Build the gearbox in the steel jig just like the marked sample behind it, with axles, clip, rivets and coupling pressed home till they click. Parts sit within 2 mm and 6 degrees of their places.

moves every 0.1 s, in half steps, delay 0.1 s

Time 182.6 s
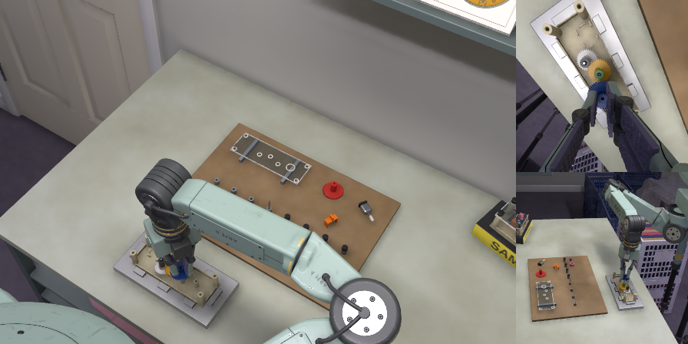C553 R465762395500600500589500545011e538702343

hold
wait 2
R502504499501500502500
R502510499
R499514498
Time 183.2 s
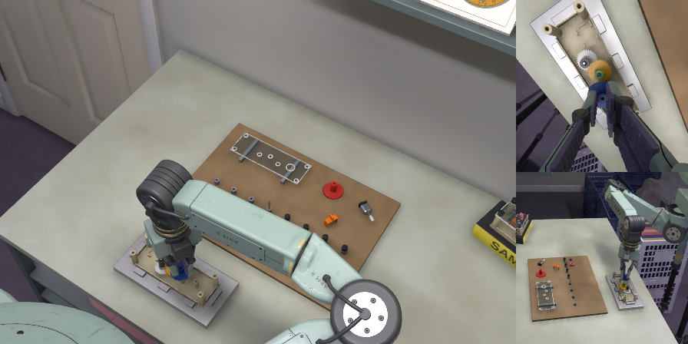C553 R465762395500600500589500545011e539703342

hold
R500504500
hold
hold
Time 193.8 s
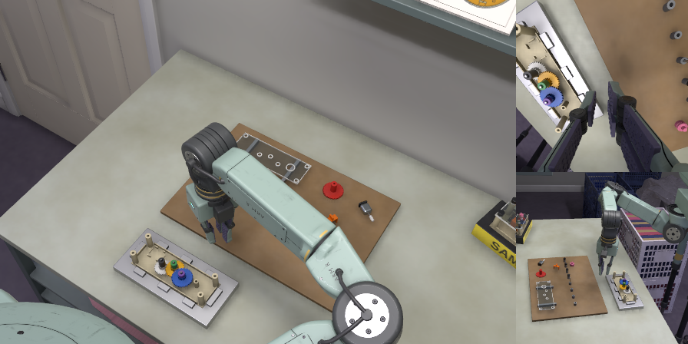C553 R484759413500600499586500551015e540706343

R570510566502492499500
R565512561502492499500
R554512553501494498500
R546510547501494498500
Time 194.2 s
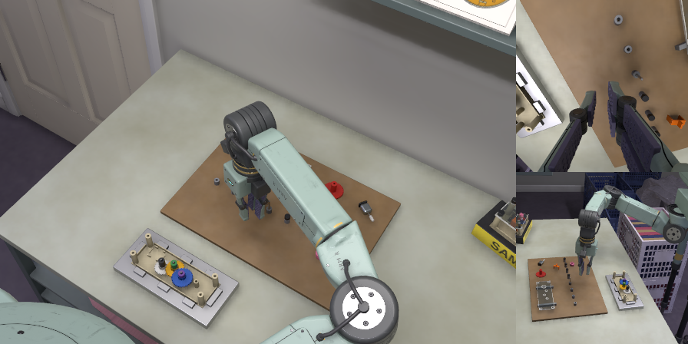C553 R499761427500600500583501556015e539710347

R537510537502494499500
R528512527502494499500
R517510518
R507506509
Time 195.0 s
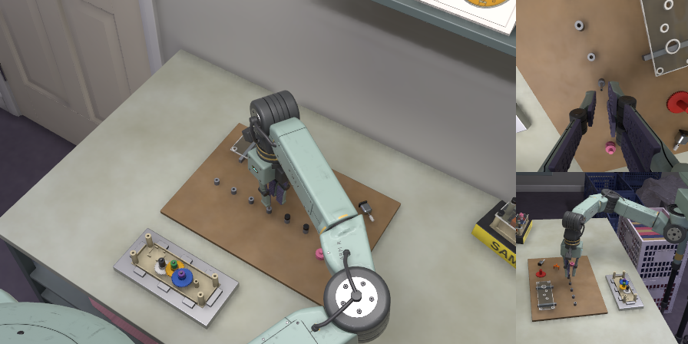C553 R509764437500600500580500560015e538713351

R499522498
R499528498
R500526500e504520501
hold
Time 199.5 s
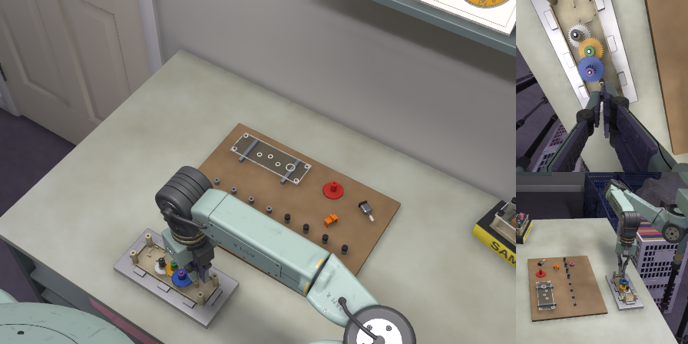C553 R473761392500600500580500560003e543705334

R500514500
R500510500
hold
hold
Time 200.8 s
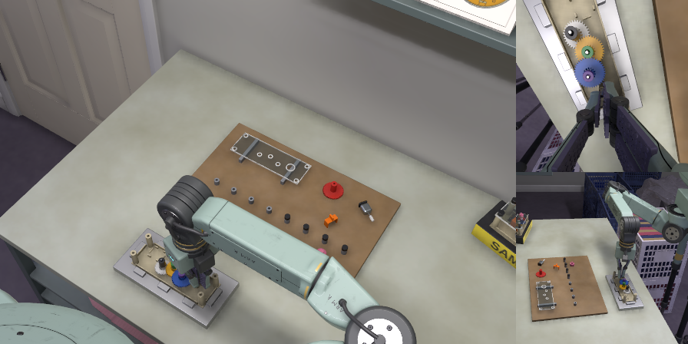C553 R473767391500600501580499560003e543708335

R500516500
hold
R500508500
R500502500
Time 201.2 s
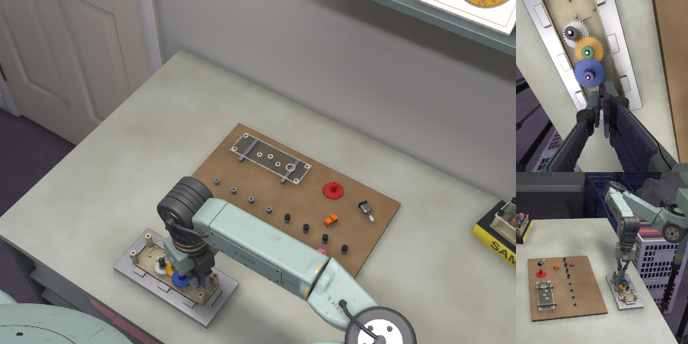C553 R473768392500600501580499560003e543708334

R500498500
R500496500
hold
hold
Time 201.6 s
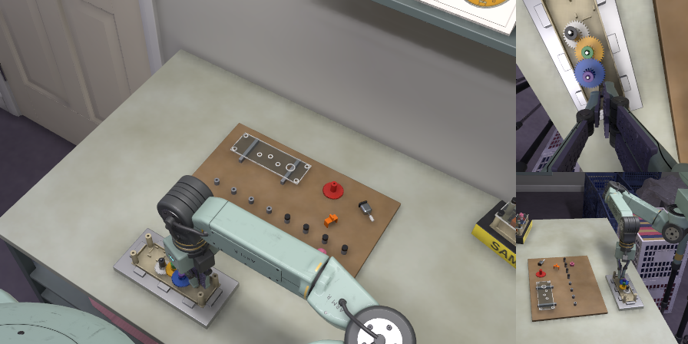C553 R473767392500600500580500560003e543708335

hold
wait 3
R500502500500500500510
R500504500500500500507
hold
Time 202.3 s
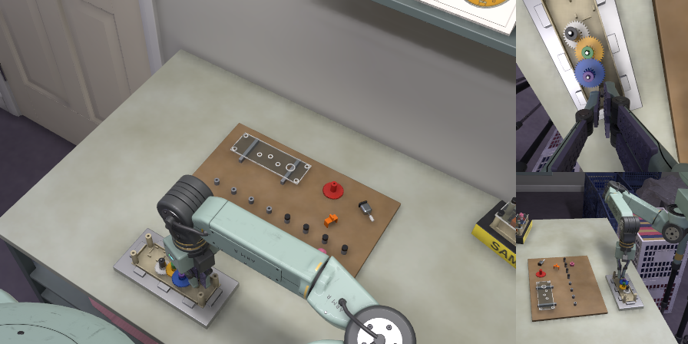C553 R473767392500600500580500560007e543708335

R500500500
R500496500500500500508
R500478500
R505460503
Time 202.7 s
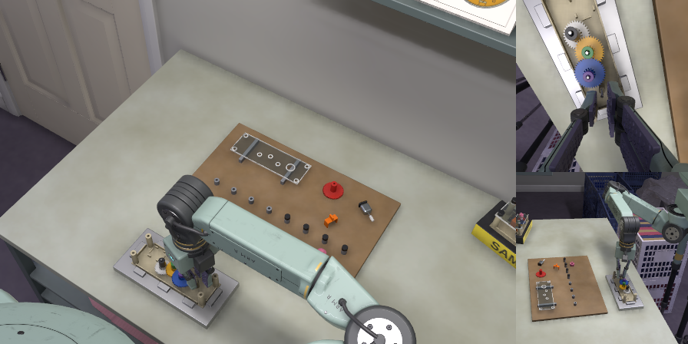C553 R473767392500600500580500560015e543708335

R522452519500498500500
R544458538500494500500
R563476553498492501500
R574494565500492500500
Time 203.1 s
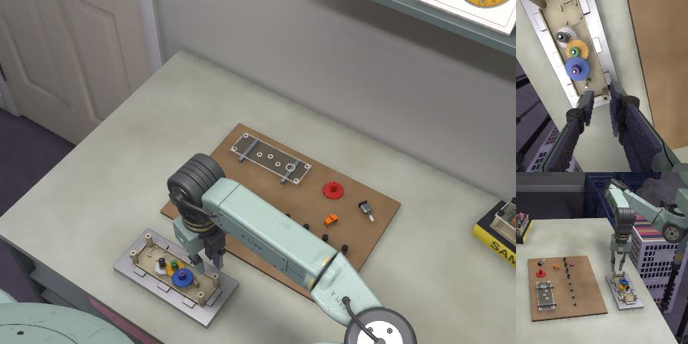C553 R480758397500600500578500563021e543705333

R577504568500492500500
R579508569500490500500
R579508569501490498500
R580508571501490498500
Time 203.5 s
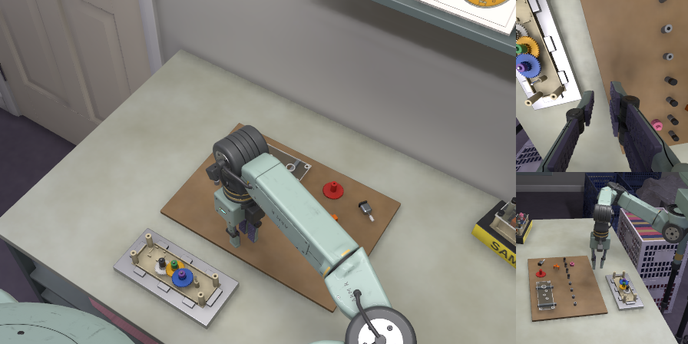C553 R496758412499600499574501568021e544709335

R577508568501488498500
R581510569502488499500
R582510571502488499500
R580508571501488498500
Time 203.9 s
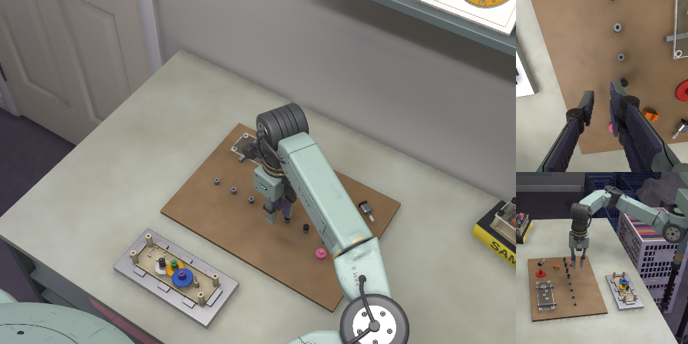C553 R513760426499600499568501573021e542712341

R578508570501490498500
R577508568501490498500
R572510563501490498500
R564512557501490498500
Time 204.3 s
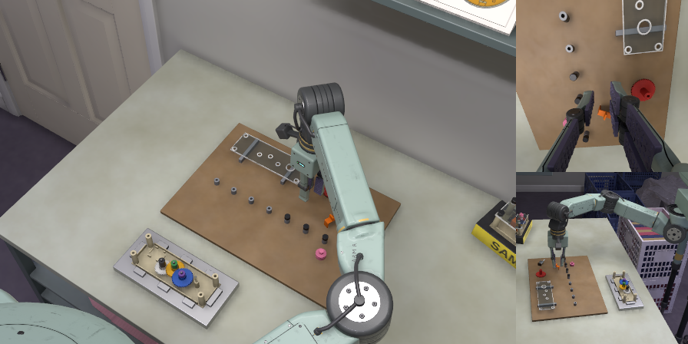C553 R530761440499600499562501578021e538715351

R550514546503490497500
R542518538503490497500
R530522527501492498500
R517524518502494499500
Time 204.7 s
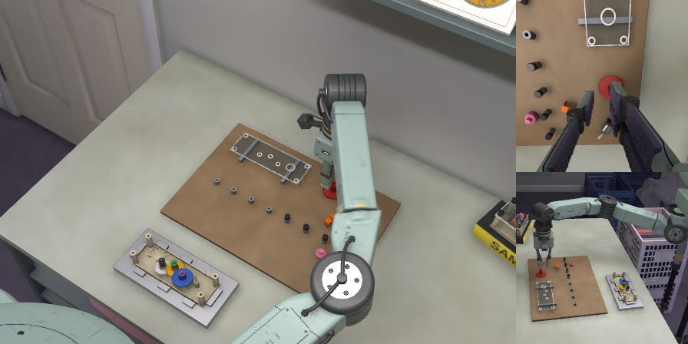C553 R540764449499600500557501582021e533717360

R507516510502496499500
R503504503
hold
hold
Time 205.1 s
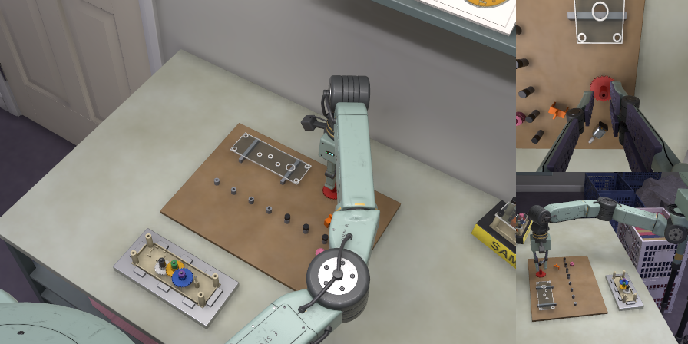C553 R542767451500600500555500584021e532719362

hold
R502504501
R504508501
R502512501
R502516499
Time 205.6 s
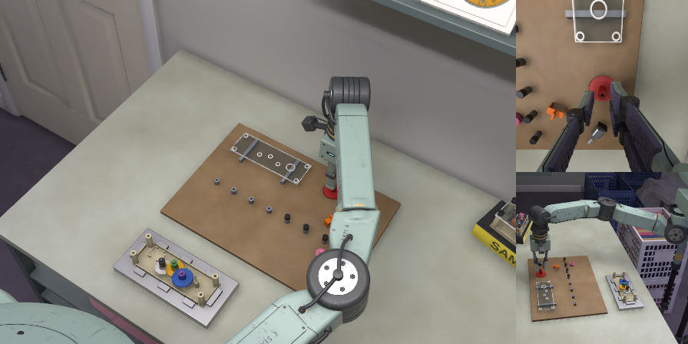C553 R542768451500600500555500584021e532719362

R500518500
R500516500
R500510500
hold
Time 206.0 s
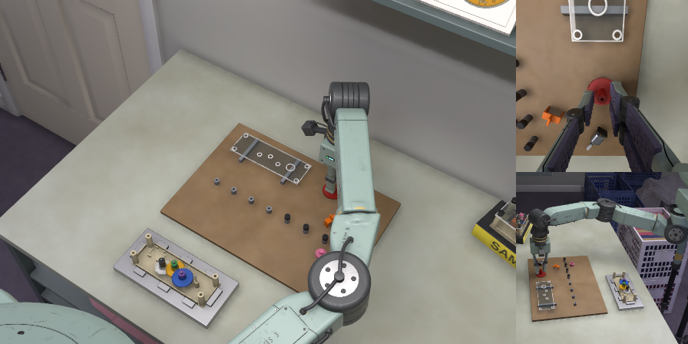C553 R542771451500600500555500584021e532720362

hold
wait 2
R500500500500500500479
hold
hold
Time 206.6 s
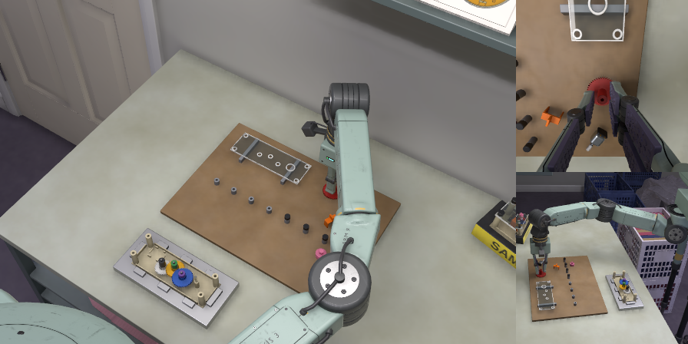C553 R542772451500600500555500584017e533721362

hold
hold
hold
hold
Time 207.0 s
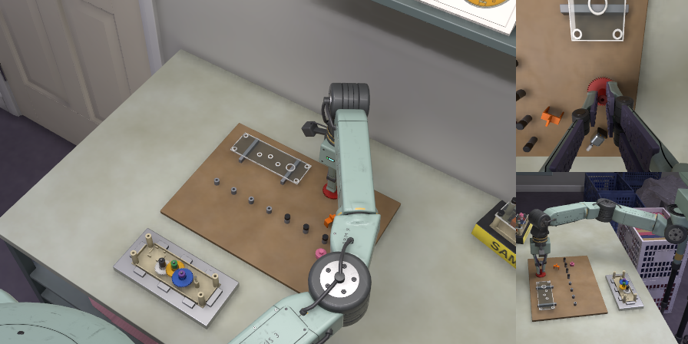C553 R542772451500600500555500584011e533721362

hold
R500486500
R500464500
R495438497
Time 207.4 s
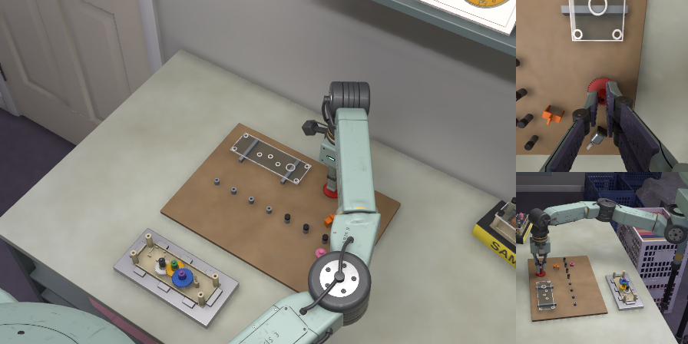C553 R542770451500600500555500584010e532720362

R487422489
R468424474
R443440452
R422464435
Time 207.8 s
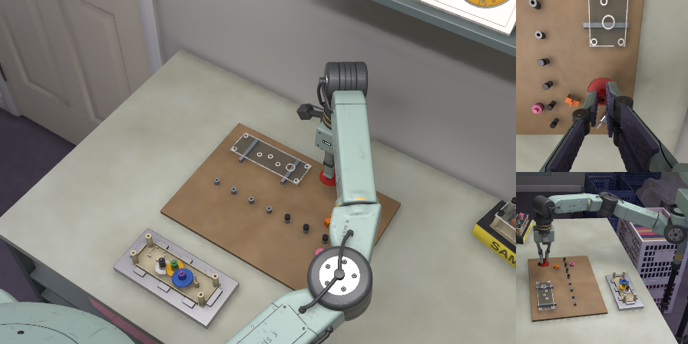C553 R537755447500600501555499584010e532713360

R416486430
R413498427e529502448
R413502427
R411502425
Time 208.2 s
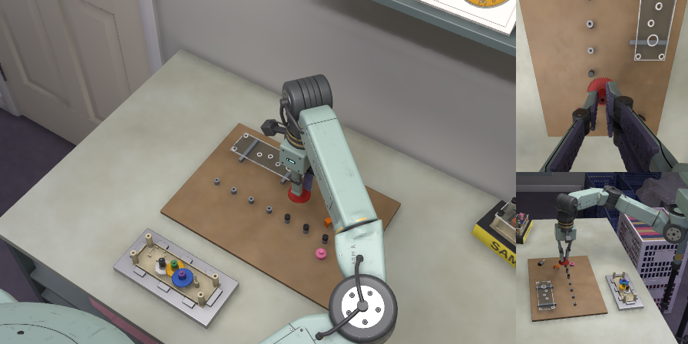C553 R520751432501600501555499584010e539710347

R411502427
R411502425
R414500428
R414500428
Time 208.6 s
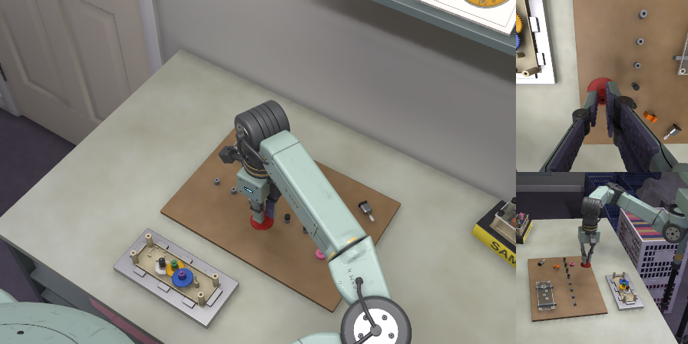C553 R501752417501600501555499584010e542708339

R409500428
R416502430
R422506437
R431512445
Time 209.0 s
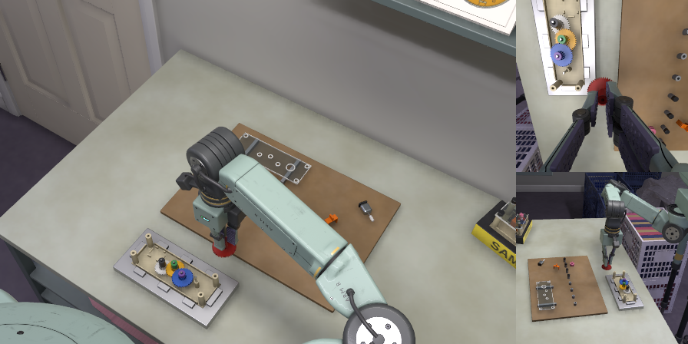C553 R483752402501600501555499584010e542705335

R446518455
R460526468
R476530482
R490526493
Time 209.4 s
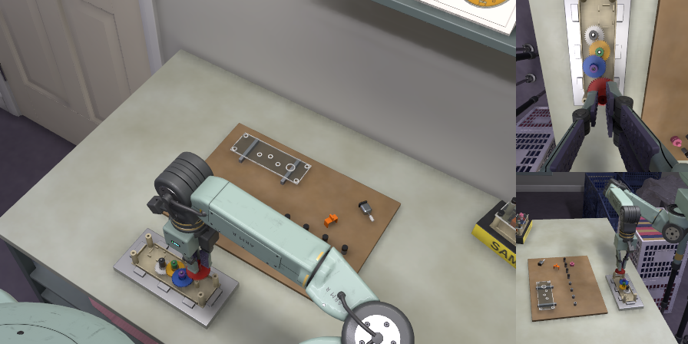C553 R473756393500600500555499584010e542704335

hold
hold
R500500500
hold
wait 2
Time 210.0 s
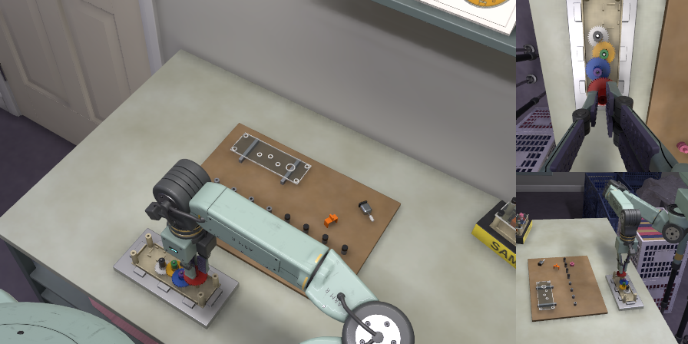C553 R472759393500600500555500584010e542706336

R500502500
R502504499502500499500
R501510498
R499514498
hold
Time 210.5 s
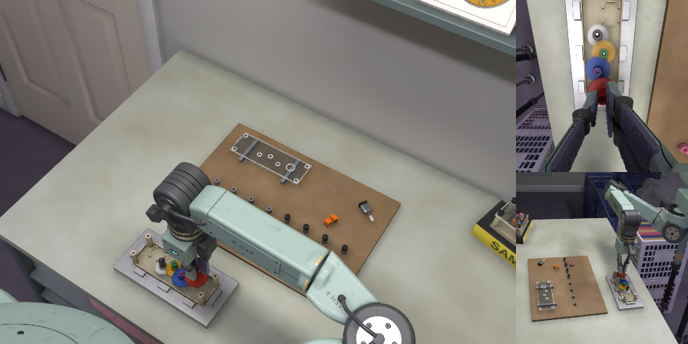C553 R472760392500600501555499584010e543706335

hold
hold
hold
R500514500
R500524500
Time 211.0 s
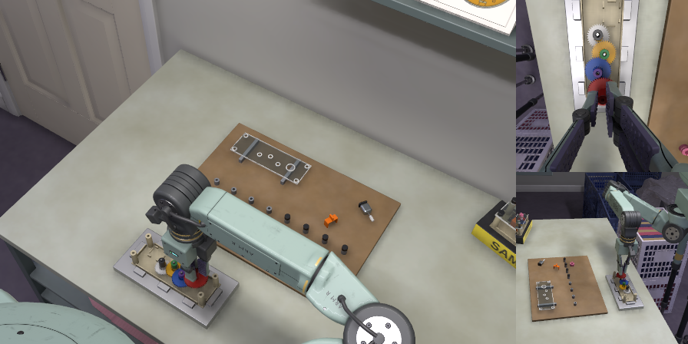C553 R472761392500600501555499584010e543706336

R500520500
hold
hold
hold
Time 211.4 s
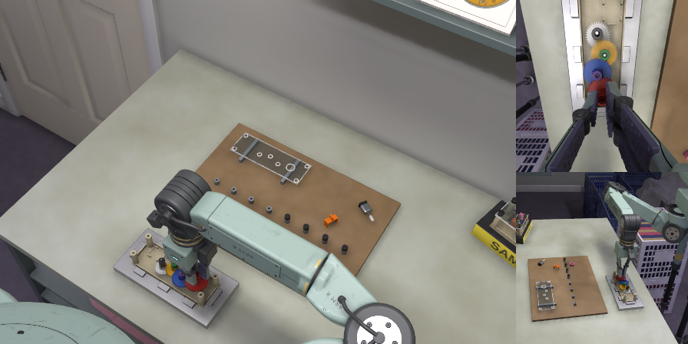C553 R472764392500600501555499584010e543708336

R500500500500500500510
R500500500500500500506
hold
hold
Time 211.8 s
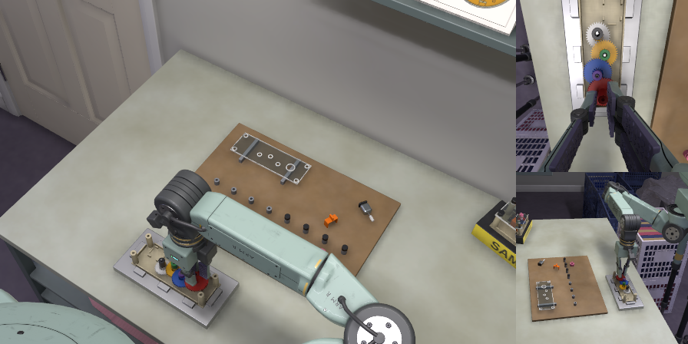C553 R472764392500600501555499584016e543708336

R502488501500500500513
R502466501500502500500
R519454509500504500500
R546456525500508500500
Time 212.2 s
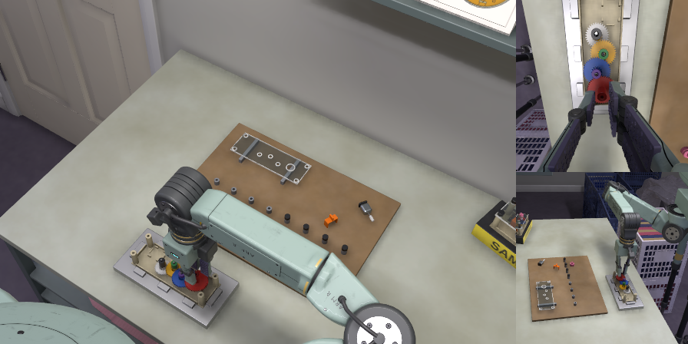C553 R472761393500600501555499583021e543707335

R570470537500512500500
R588482546500516500500
R594494549500516500500
R595500550500518500500
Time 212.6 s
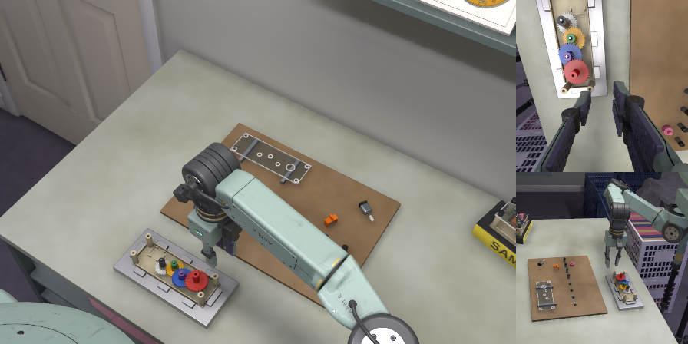C553 R486754400500600501562499579029e544706331

R597500552499518498500
R595500550499518498500
R597500550501520498500
R595502550501520498500
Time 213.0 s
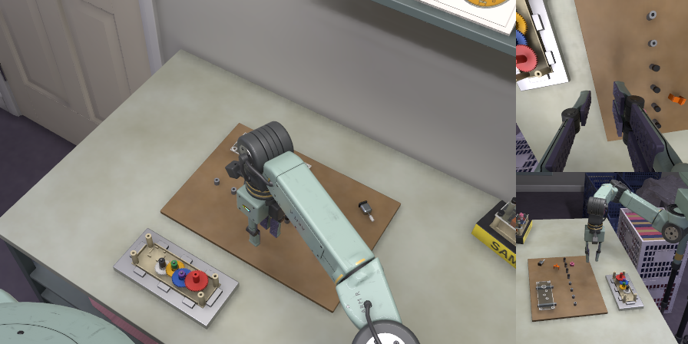C553 R506754410499600500571500570029e545708330

R595500550501520498500
R593500551500520500500
R597500552499520498500
R597502552501518498500
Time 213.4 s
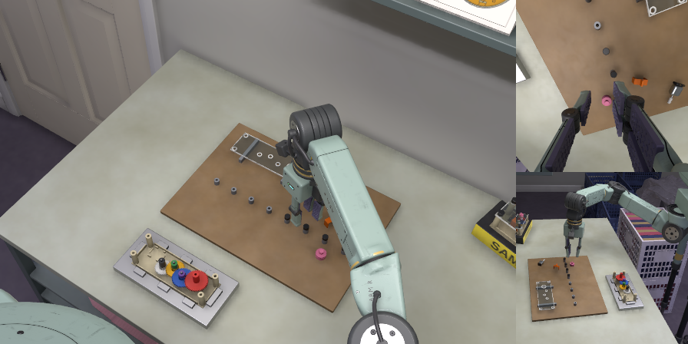C553 R527754421499600500581501559029e544709333

R595504550501518498500
R595508550501518498500
R584520547501518498500
R569536541501516498500
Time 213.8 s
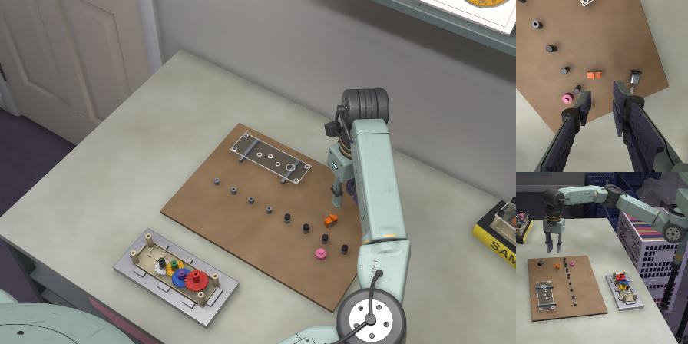C553 R547755431499600500588501547029e541710343

R552548529501514498500
R530554519501514498500
R513552509501510498500
R505544505501506498500
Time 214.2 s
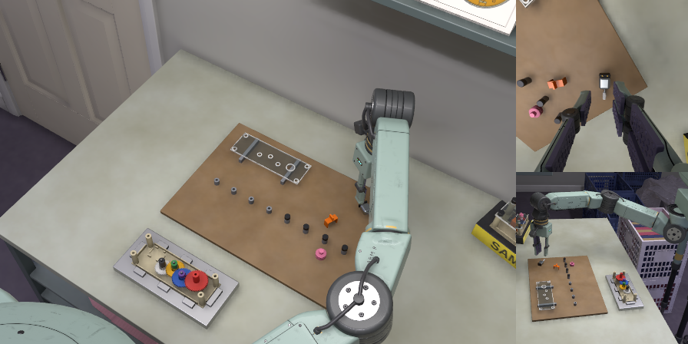C553 R559764437499600500593501537029e539715350

R501530502
hold
R500502500
hold
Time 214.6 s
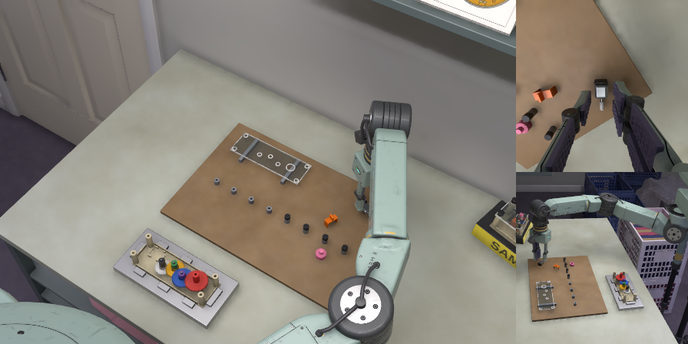C553 R559770438500600500594500534029e540718350

R500500500
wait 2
R500506500500498500500
R499512498
R499516498500496500500
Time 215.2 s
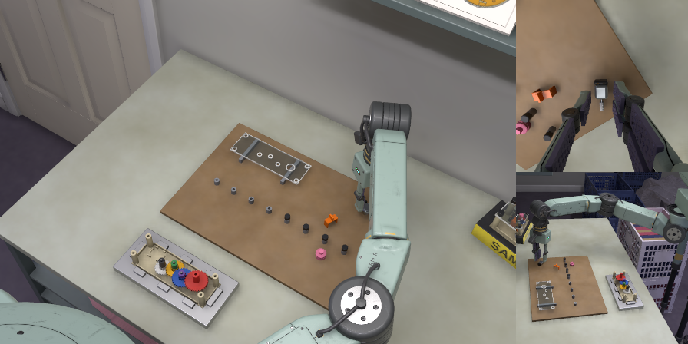C553 R559771438500600500594500535029e540719350

R499514498
hold
R498504501
hold
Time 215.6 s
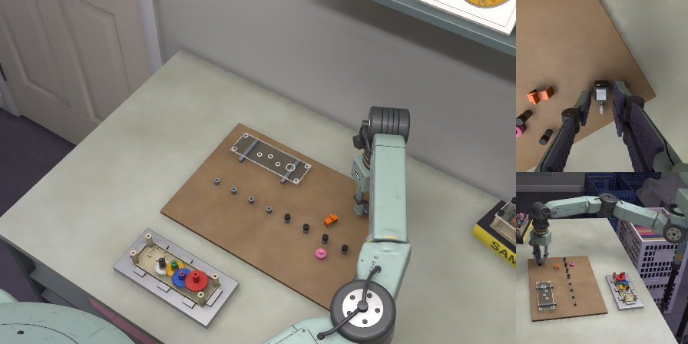C553 R559773438500600500593500537029e540720349

hold
R500500500
hold
hold
R500500500500500500471
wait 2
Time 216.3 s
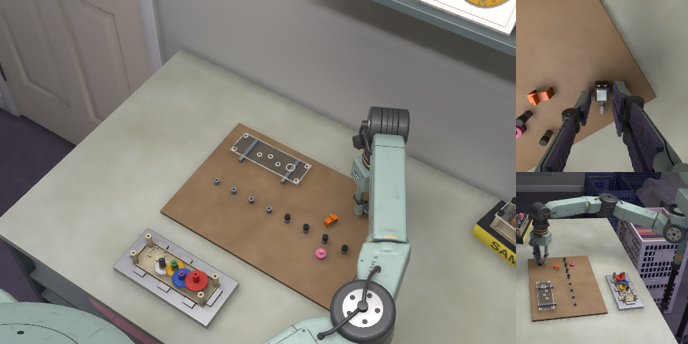C553 R559773438500600500593500537027e540720349

hold
hold
hold
hold
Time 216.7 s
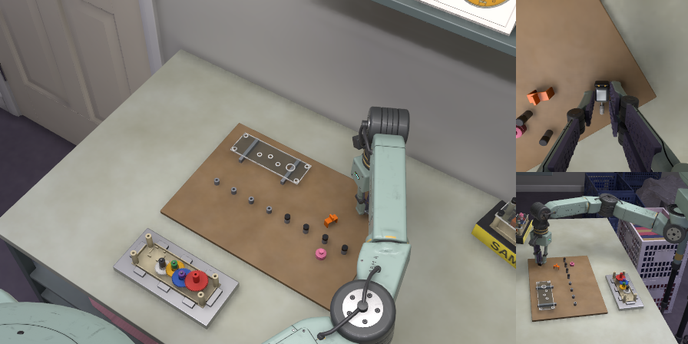C553 R559773438500600500593500537019e540720349

hold
R500488500
R500466500
R496440499500496500500
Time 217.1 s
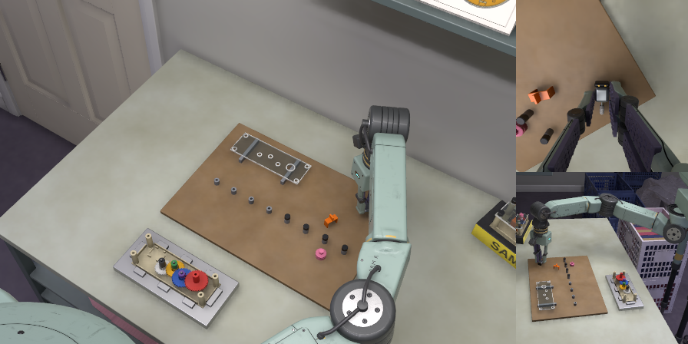C553 R559772438500600500593500537019e540720349

R489422497500492500500
R469420492500490500500
R441430483498488501500
R416450475498486501500
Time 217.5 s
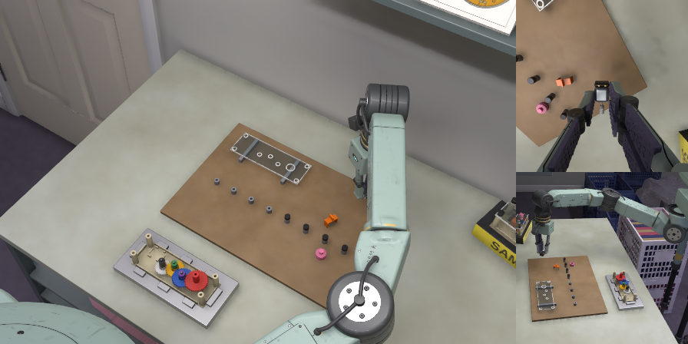C553 R554756437500600501591499542019e539712349

R401474473498486501500e510488468
R397492473498484501500
R395500473499484502500
R393500472499484502500
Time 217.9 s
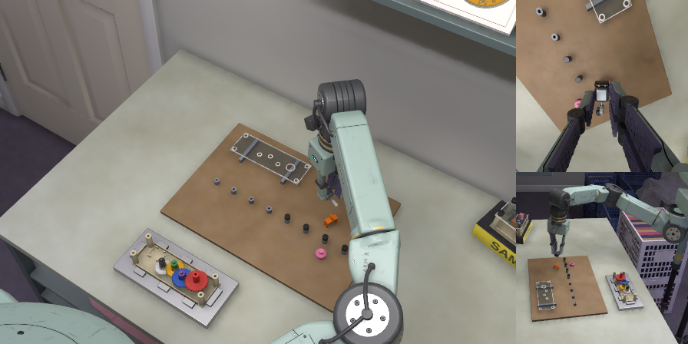C553 R533751431501600500585499552019e540708343

R394500471499482502500
R394500471499482502500
R393502472499482502500
R393502472499482502500
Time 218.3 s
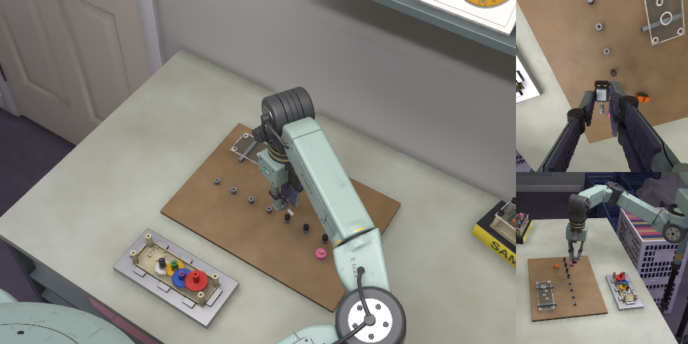C553 R511751425501600500578499562019e541707341

R393500472501482502500
R395500473501482502500
R393500472499482502500
R393500472498482501500
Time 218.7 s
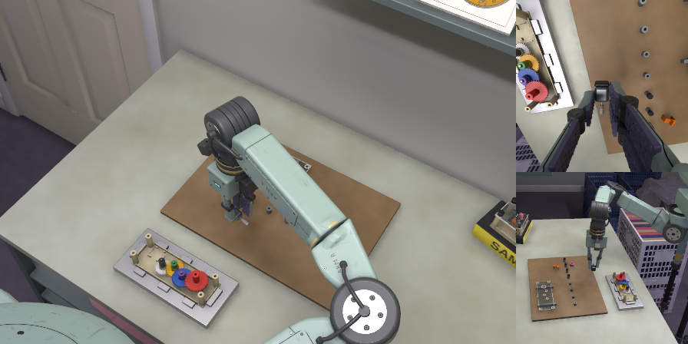C553 R489751419501600501569499572019e539705344

R393502472500484500500
R397504473501486502500
R397506473499486502500
R409520478499488502500
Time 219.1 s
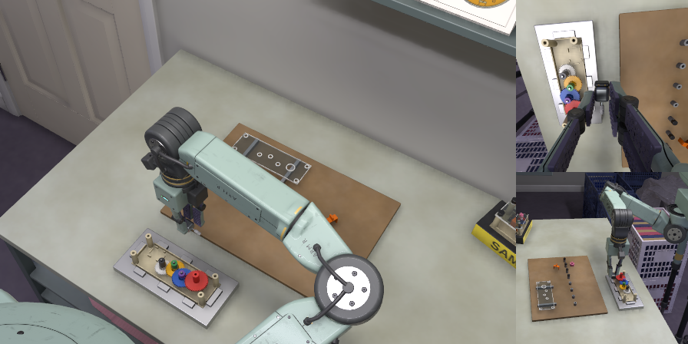C553 R466752413501600500560499580019e533702352

R431540482500490500500
R457554489501492502500
R482560495
R498556499
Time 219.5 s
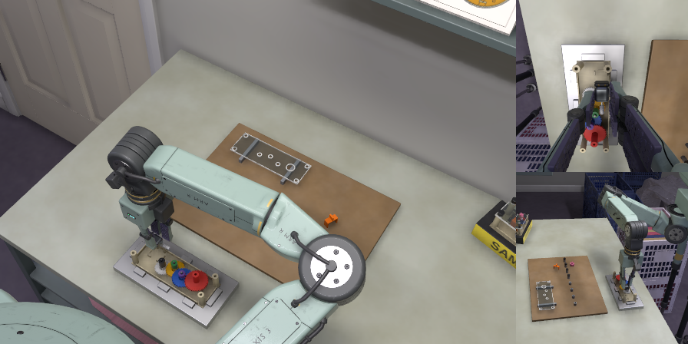C553 R453760409500600500554500584019e528703360

R500544500
R502528499
R501512502
hold
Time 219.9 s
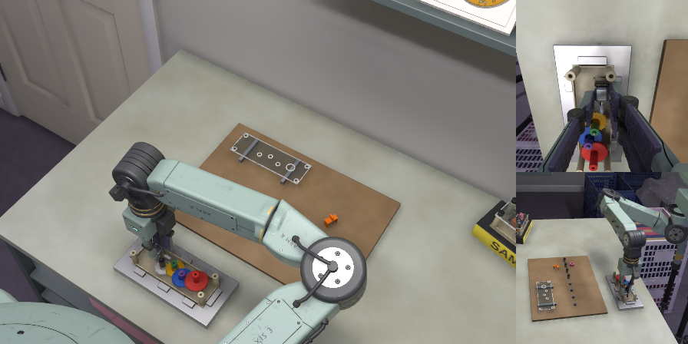C553 R453769409500600500554500584019e529707361

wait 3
R500500500
R500504500
R500512500
R500516500
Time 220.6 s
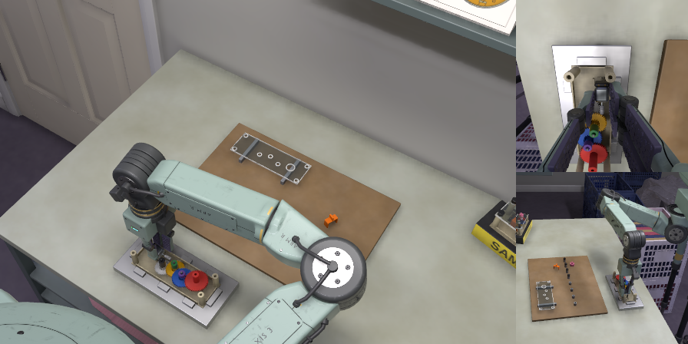C553 R453769409500600500554500584019e529708361

R500512500
R500504500502500501500
Re504510499
R500502500500500500500
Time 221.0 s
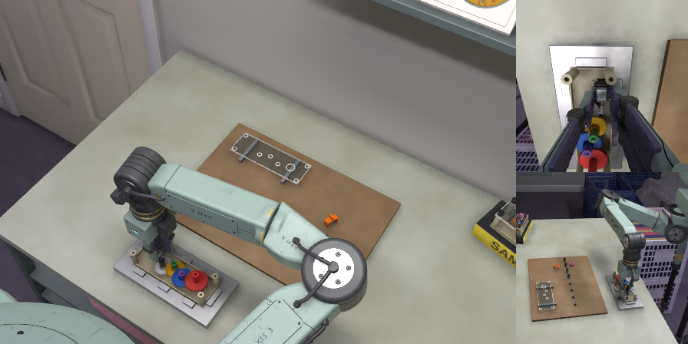C553 R453771409499600501554499584019e530709361

hold
R500502500500500500510
R500502500500500500506
hold
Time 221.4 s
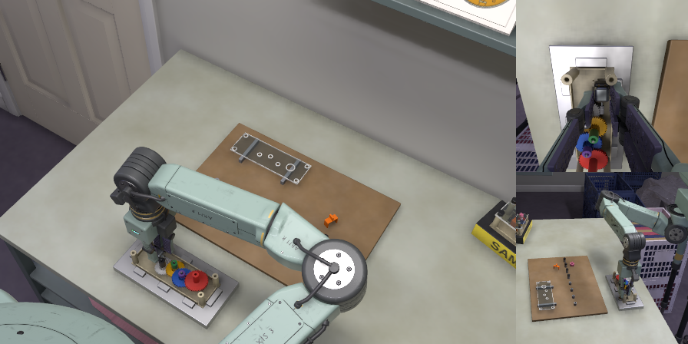C553 R453771409499600501554500584023e530710361

hold
R500496500
R500476500
R504456499500500500490
